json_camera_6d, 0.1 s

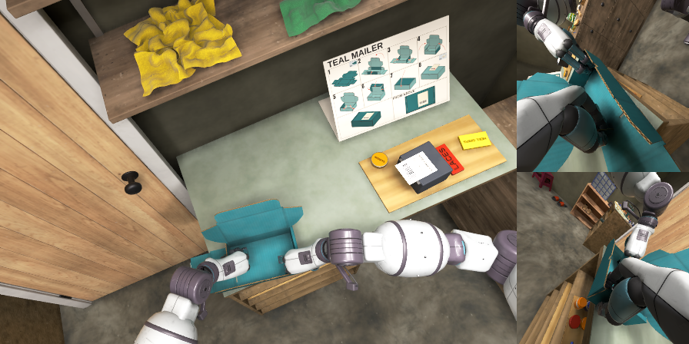R 132 273 1156, 11 19 98, -98 19 7, 7, tips 22 51 151, 30 78 153, 6 79 153. L -87 274 1200, -14 -2 99, -96 26 -13, 0, tips 16 -46 153, 29 -62 152, 6 -66 153. Base. Camera 1200, -15 -42 -90
{"right": {"position": [0.132, 0.273, 1.156], "rotation": [0.174, 0.962, -0.209, -0.979, 0.193, 0.071], "gripper": 0.007, "thumb": [0.022, 0.051, 0.151], "index": [0.030, 0.078, 0.153], "middle": [0.006, 0.079, 0.153]}, "left": {"position": [-0.087, 0.274, 1.200], "rotation": [0.257, 0.965, 0.054, -0.956, 0.263, -0.134], "gripper": 0.000, "thumb": [0.016, -0.046, 0.153], "index": [0.029, -0.062, 0.152], "middle": [0.006, -0.066, 0.153]}, "base": [0.000, 0.000, 0.000]}

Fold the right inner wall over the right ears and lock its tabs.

{"right": {"position": [0.127, 0.273, 1.158], "rotation": [0.176, 0.961, -0.215, -0.977, 0.197, 0.081], "gripper": 0.000, "thumb": [0.023, 0.059, 0.148], "index": [0.030, 0.073, 0.151], "middle": [0.006, 0.076, 0.152]}, "left": {"position": [-0.086, 0.285, 1.217], "rotation": [0.258, 0.966, 0.032, -0.956, 0.260, -0.136], "gripper": 0.000, "thumb": [0.024, -0.070, 0.144], "index": [0.029, -0.054, 0.148], "middle": [0.007, -0.059, 0.151]}, "base": [0.000, 0.000, 0.000]}
